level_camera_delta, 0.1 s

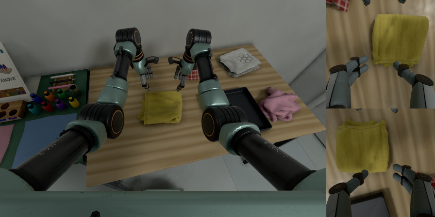R 74 567 510, -22 97 1, 3 0 100, 55, tips 0 -37 146, 12 36 147, -12 36 147. L -71 565 513, 23 97 0, -2 0 -100, 55, tips 0 37 145, 12 -36 147, -12 -36 147. Base. Head 0 57. Camera 1499, 0 84 54, 100 0 0

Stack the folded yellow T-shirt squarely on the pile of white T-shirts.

R500507500500500500501t500500500i500500500m500500500 L500507500500500500501t500500500i500500500m500500500 B500500500
